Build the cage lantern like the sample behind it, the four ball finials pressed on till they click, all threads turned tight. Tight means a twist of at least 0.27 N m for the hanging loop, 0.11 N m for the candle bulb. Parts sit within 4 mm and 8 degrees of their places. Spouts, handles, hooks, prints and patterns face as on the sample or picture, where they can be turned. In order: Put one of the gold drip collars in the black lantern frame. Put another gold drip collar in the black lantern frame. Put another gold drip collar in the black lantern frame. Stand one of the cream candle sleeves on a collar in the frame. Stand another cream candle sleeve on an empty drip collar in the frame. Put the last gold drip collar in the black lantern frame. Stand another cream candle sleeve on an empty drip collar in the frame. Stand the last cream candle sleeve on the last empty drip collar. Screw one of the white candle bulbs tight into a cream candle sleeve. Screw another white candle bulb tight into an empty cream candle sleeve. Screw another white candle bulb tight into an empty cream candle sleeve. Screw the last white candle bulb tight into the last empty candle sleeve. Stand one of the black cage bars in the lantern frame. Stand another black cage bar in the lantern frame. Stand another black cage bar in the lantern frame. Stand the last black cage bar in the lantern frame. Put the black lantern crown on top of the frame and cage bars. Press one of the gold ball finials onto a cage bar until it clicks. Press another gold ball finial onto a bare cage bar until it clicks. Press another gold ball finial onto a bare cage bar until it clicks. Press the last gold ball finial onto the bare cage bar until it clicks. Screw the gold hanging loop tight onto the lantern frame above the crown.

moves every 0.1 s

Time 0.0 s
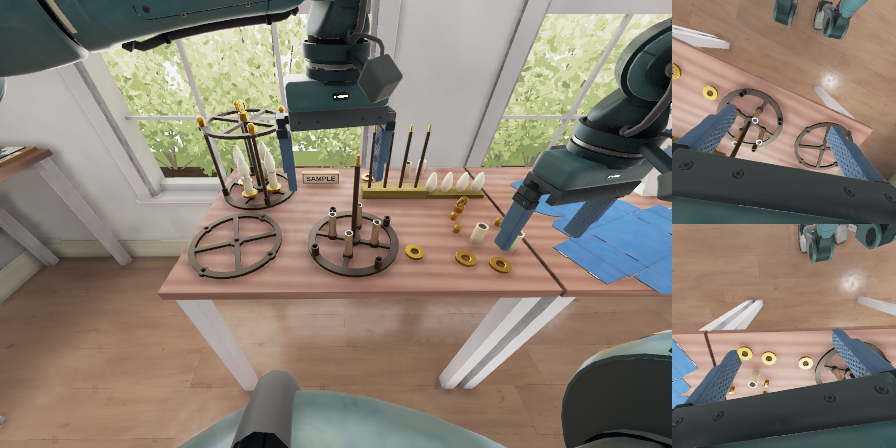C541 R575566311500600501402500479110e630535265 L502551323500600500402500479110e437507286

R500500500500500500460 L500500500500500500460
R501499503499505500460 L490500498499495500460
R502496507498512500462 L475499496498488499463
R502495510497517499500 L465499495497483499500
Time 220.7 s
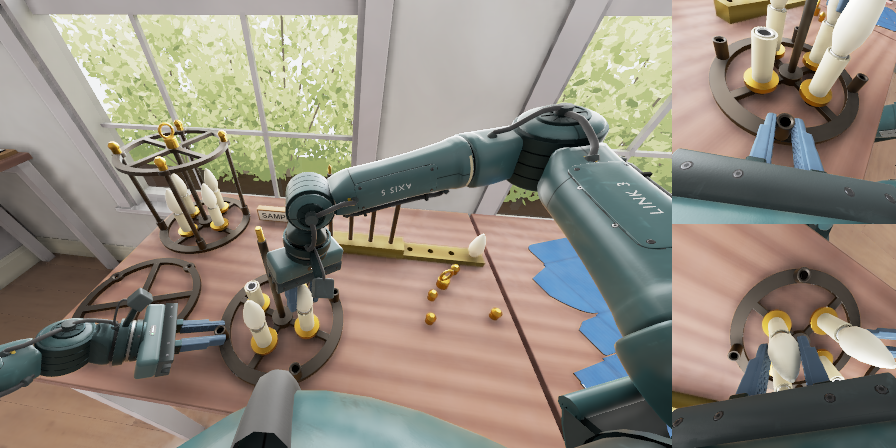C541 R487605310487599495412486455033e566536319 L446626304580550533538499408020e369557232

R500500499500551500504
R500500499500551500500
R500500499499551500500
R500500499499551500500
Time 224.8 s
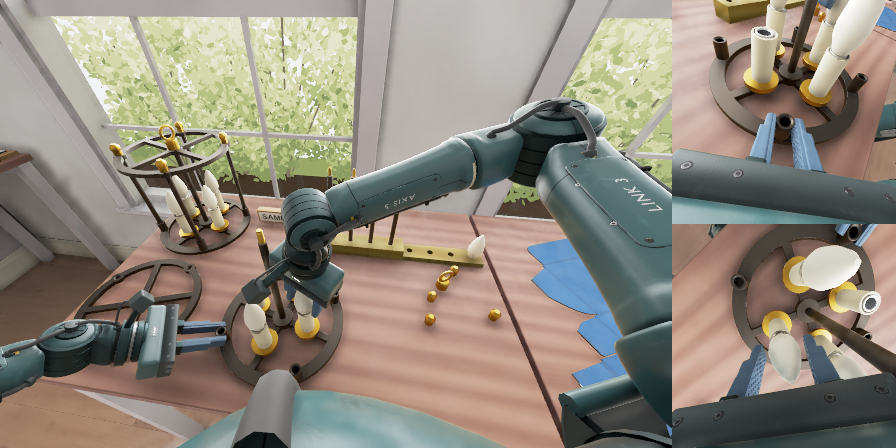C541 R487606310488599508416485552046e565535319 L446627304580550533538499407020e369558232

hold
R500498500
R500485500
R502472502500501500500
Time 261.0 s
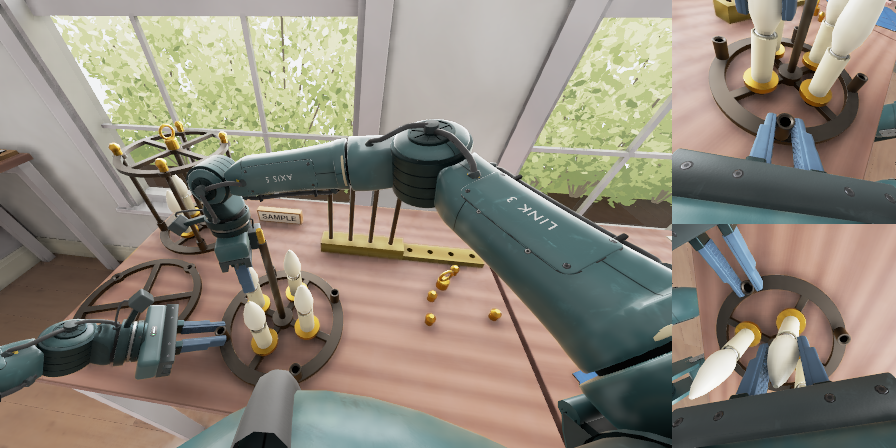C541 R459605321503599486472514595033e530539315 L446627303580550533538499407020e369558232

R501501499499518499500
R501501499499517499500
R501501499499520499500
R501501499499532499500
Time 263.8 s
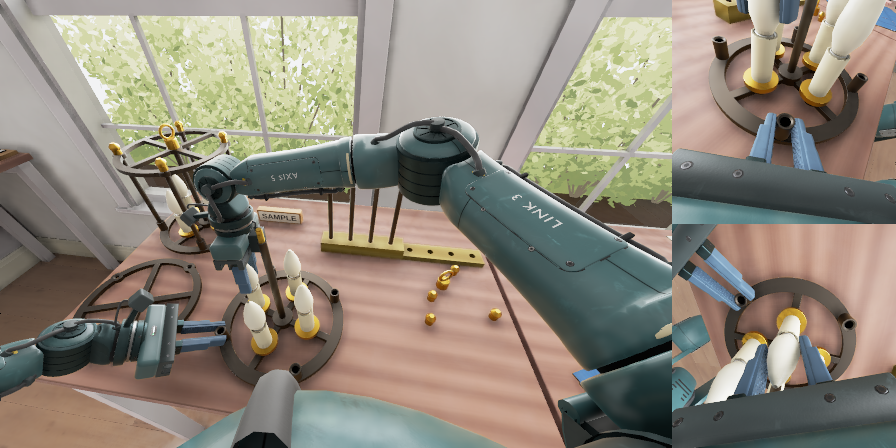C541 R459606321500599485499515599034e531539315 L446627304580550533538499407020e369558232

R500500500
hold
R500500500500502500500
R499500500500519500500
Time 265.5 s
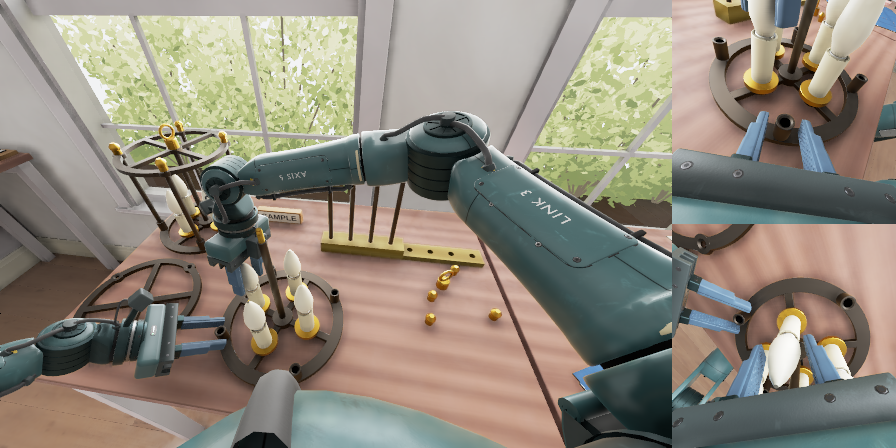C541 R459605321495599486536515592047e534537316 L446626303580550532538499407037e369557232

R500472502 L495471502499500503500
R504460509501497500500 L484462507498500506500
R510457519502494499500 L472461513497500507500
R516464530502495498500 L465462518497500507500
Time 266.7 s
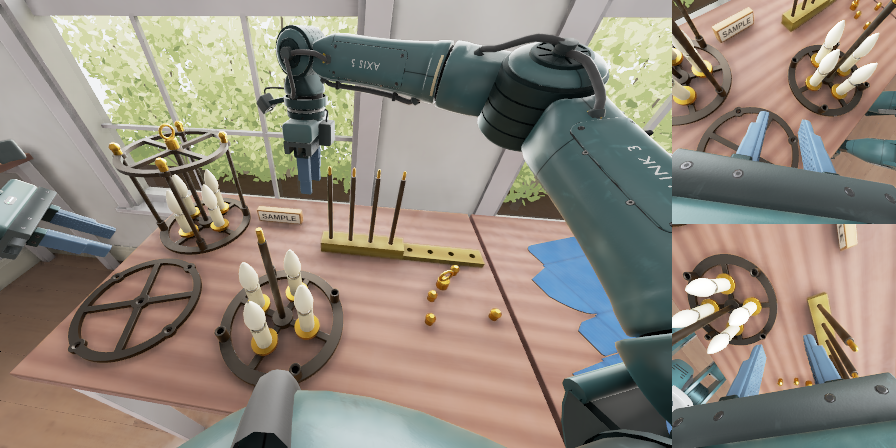C541 R493568354499600493522507597047e553521316 L404576320556577530547499412037e368537229

R543482528502496499500 L463458498495489510500
R543485530503497499500 L462459491495488509500
R541491531503497499500 L462461486495488507500
R531503524502496499500 L461463482495488506500
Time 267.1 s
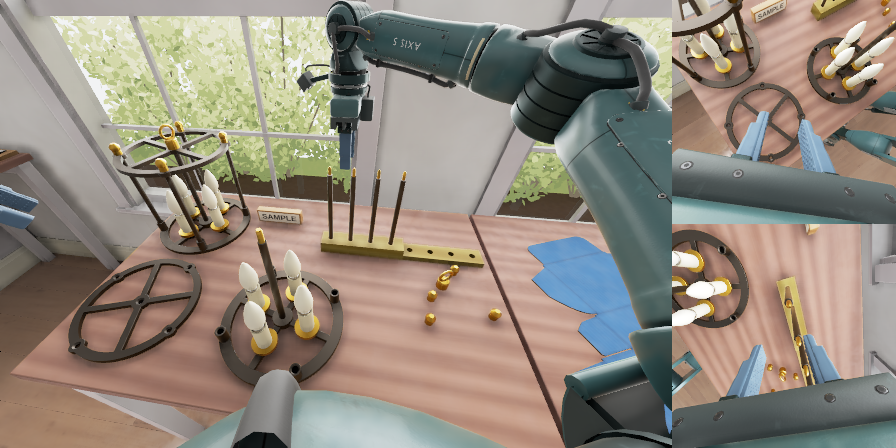C541 R510563366500600497517503599047e561519315 L388559316541585532562500422037e368532226

R519514515502497499500 L461465480494488506500
R508513507501498499500 L467472481494490506500
R502505502 L475479485495493505500
L485489491497496503500
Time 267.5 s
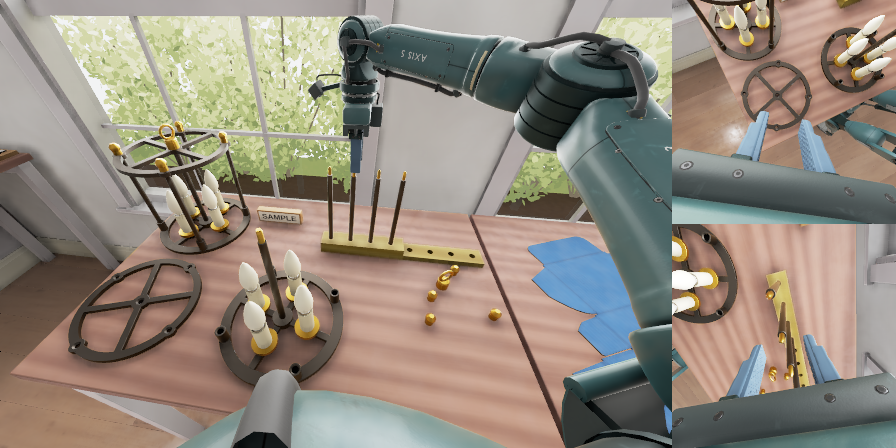C541 R514567369501600498514502599047e564521316 L375548309530590530572499431037e368529224

L494496497
hold
hold
hold
hold
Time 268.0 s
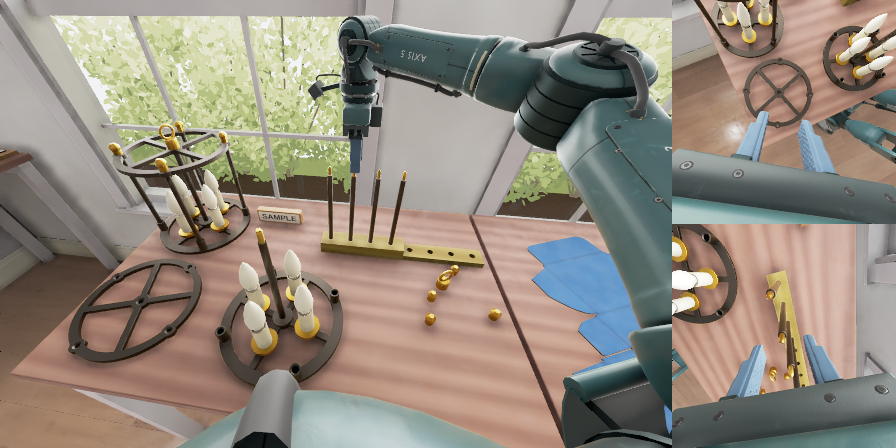C541 R514567369501600498514502599047e564521316 L374548308529591530573499431037e368529224

R498512499501499501483
R496524498502499502500
R497532499
R499532500
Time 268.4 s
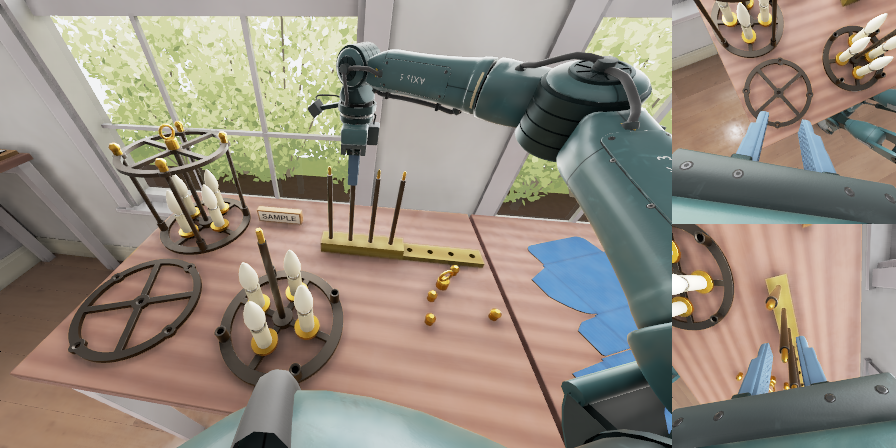C541 R512577369500600500513500599030e566525317 L374548308529591530573499431037e368529224

R500530499
R500524499
R500514500
hold
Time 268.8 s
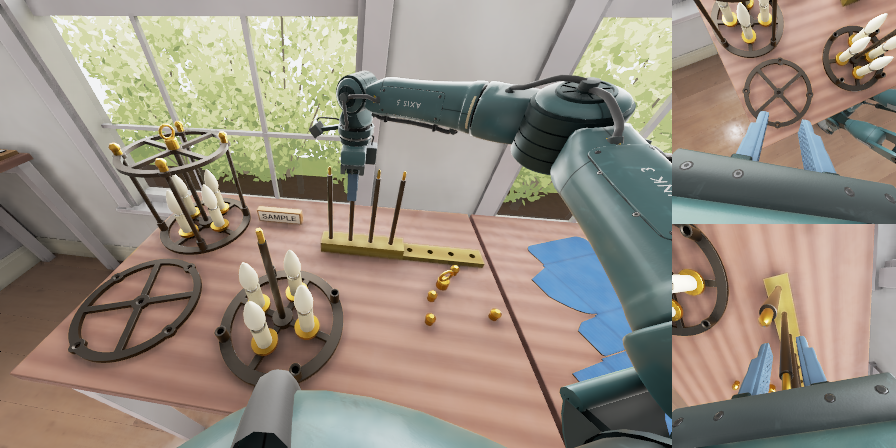C541 R513586369500600500513500599030e567530318 L374548308529591530573499431037e368529224

hold
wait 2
R500500500500500500478
hold
hold
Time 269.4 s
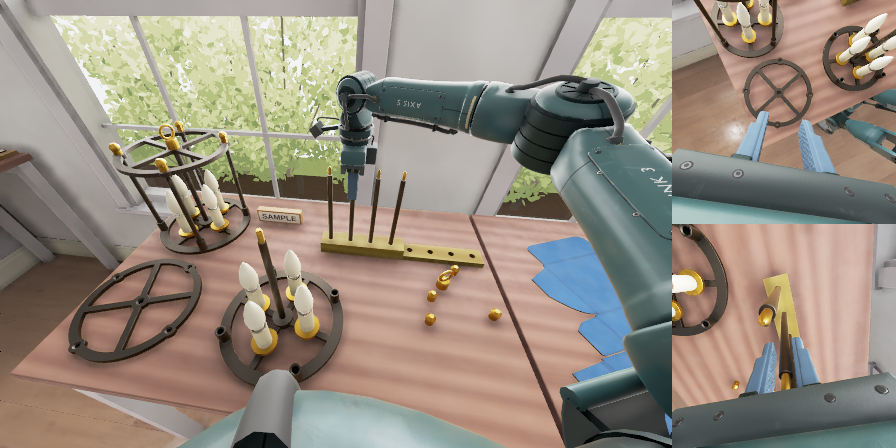C541 R513586369500600500513500599020e567530318 L374548308529591530573499431037e368529224

hold
hold
hold
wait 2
R500489500
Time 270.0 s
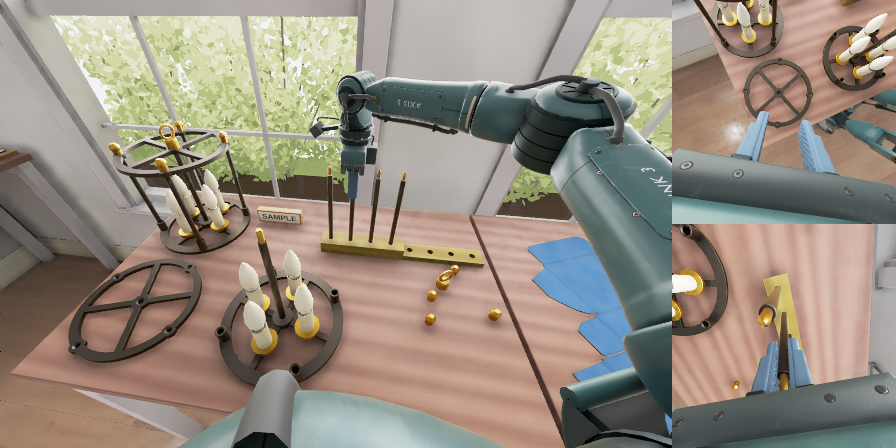C541 R513586369500600500513500599011e567530318 L374548308529591530573499431037e368529224

R500479500
R500472500
R499471497
R496472484
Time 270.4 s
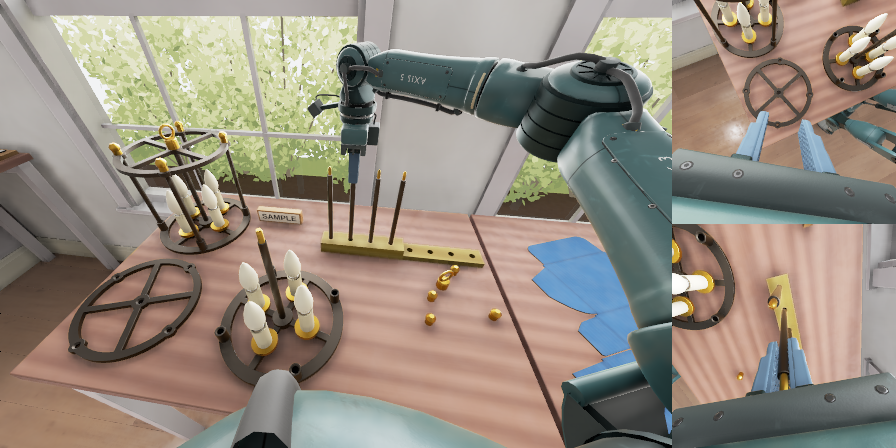C541 R512574367499600500513500599011e566525317 L374548308530591530573499431037e368529224

R493476469
R490483458e515483492
R488488452
R486493450
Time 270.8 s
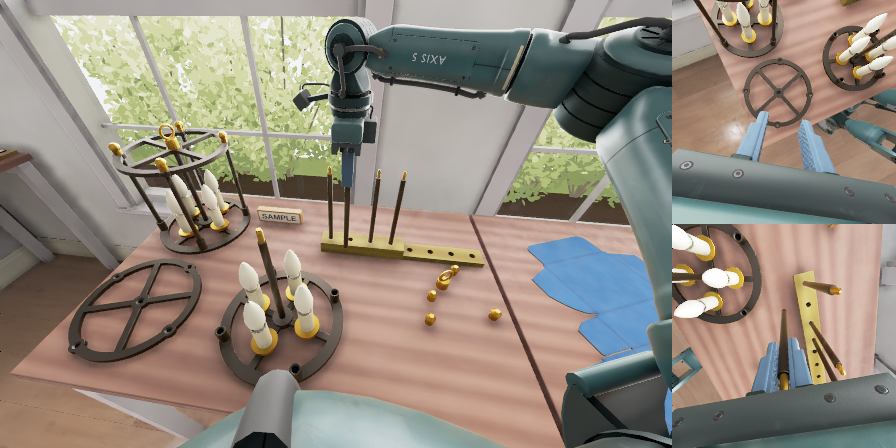C541 R508567349500600501513499599011e572518314 L374548308530591530573499431037e369529225

R485496449
R485501449
R488505453
R492513466
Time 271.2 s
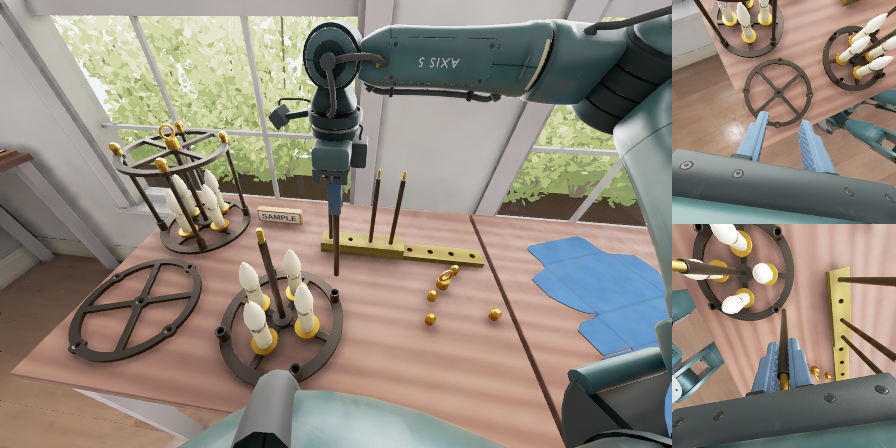C541 R502568329500600501513499599011e574516312 L374548309530591530573499431037e369529225

R496518481
R499514492
R500506498
hold
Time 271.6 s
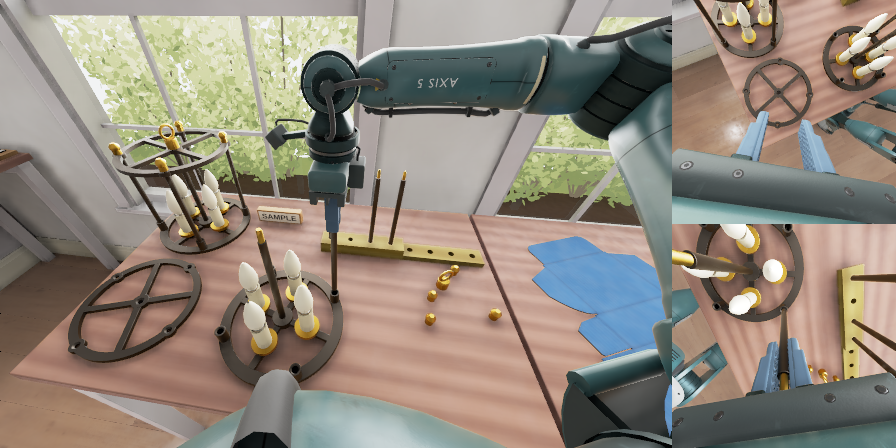C541 R501572326500600501513499599011e575517313 L374547309529591530573499431037e368529225

hold
R500504500
R500509500
R501511500499499500500
R501510500
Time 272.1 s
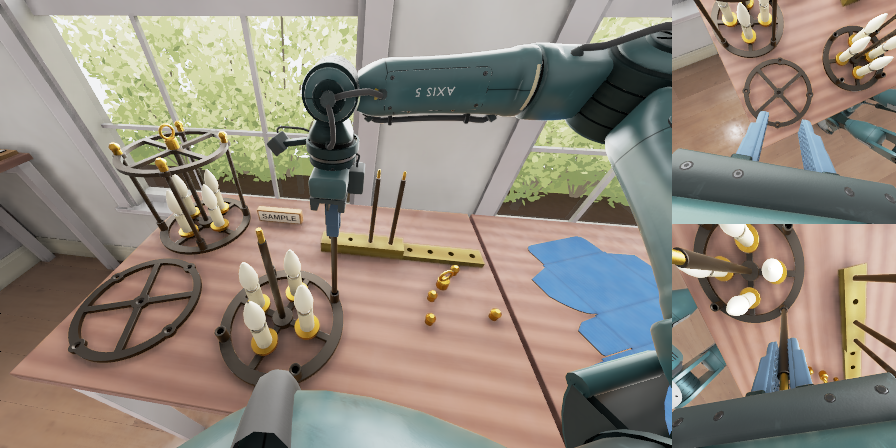C541 R501575326500600500513500599011e575519313 L374548308529591530573499431037e369529225

R500513500500500500500e499502501
R500517500
R500516500
R500512500
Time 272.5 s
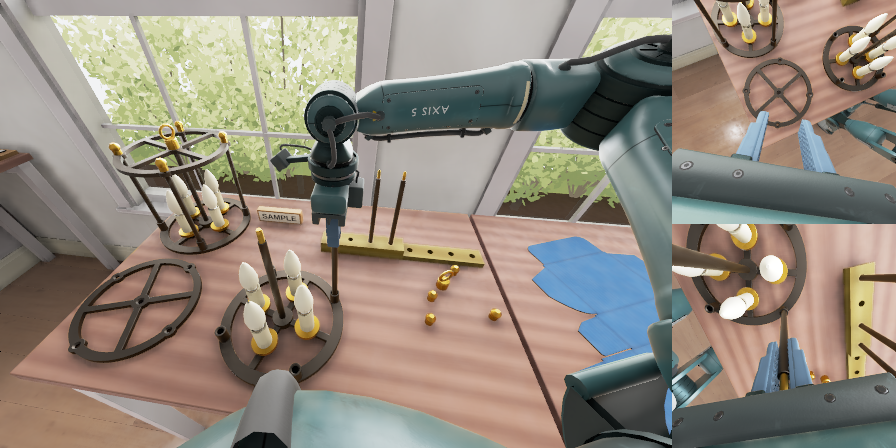C541 R501582326500600500513500599011e575521314 L374548308530591530573499431037e369529224

R500506500
hold
hold
R500500500
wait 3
R500500500500500500519
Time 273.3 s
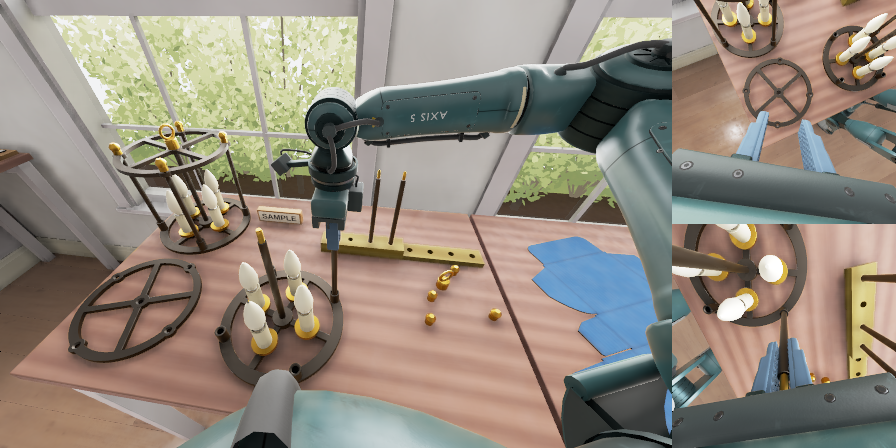C541 R501583326500600501513499599011e574521314 L374548308530591530573499431037e368529224

hold
hold
hold
hold
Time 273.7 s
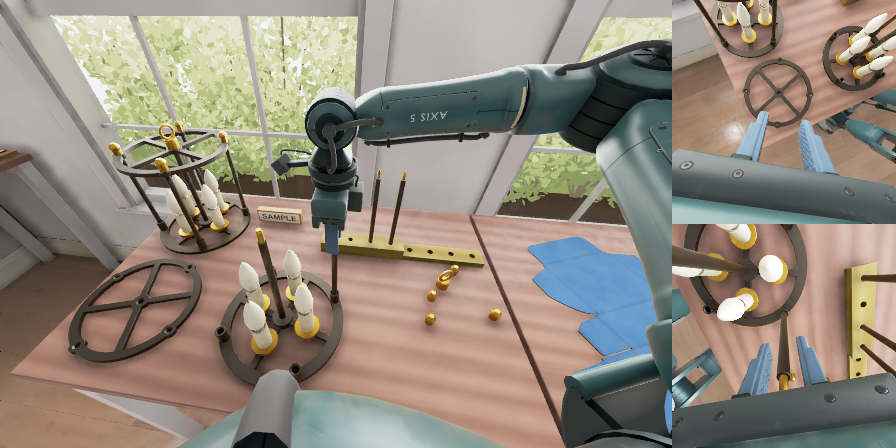C541 R501583326500600501513499599030e574521314 L374548308530591530573499431037e368529224

hold
R500499500
R500488500
R500474501
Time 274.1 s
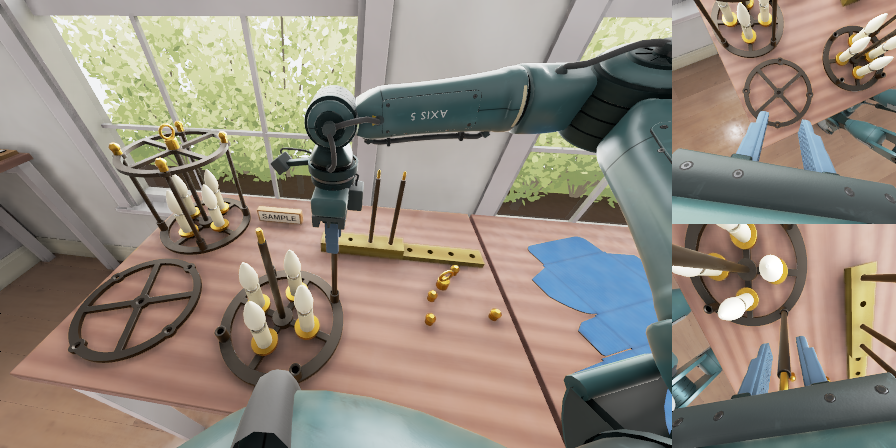C541 R501583326500600500513500599030e575521314 L374548308529591530573499431037e368529224

R501461502
R503452504
R511457513
R521469526500499500500
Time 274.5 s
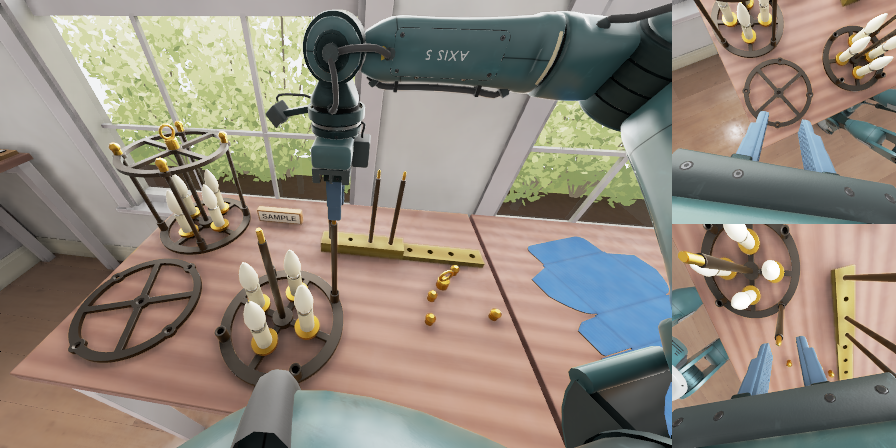C541 R504563329500600501512499599030e576514311 L374548309530591530573499431037e369529225

R528483538
R529495544
R527502547e506506500
R526504548e500505502
